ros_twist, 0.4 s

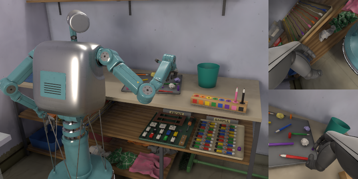R 419 -515 861, 12 29 -95, 92 -39 0, 12, tips 17 28 106, 18 66 108, 6 44 74. L 111 323 478, -26 0 -97, -97 0 26, 46, tips 15 -16 124, 21 -77 125, 4 -77 125. Base. Camera -1123 -945 1456, 84 38 -38, 40 -92 -4

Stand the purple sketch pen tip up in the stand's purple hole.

right_twist: {linear: {x: 0.057, y: 0.094, z: -0.030}, angular: {x: -0.42, y: 0.11, z: 0.54}}
right_gripper: {position: 0.012}
right_thumb: {thumb_x: 0.000, thumb_y: 0.000, thumb_z: 0.000}
right_index: {index_x: 0.000, index_y: 0.000, index_z: 0.000}
right_middle: {middle_x: 0.000, middle_y: 0.000, middle_z: 0.000}
left_twist: {linear: {x: 0.000, y: 0.000, z: 0.000}, angular: {x: 0.00, y: 0.00, z: 0.00}}
left_gripper: {position: 0.046}
left_thumb: {thumb_x: 0.000, thumb_y: 0.000, thumb_z: 0.000}
left_index: {index_x: 0.000, index_y: 0.000, index_z: 0.000}
left_middle: {middle_x: 0.000, middle_y: 0.000, middle_z: 0.000}
cmd_vel: {linear: {x: 0.000, y: 0.000}, angular: {z: 0.000}}
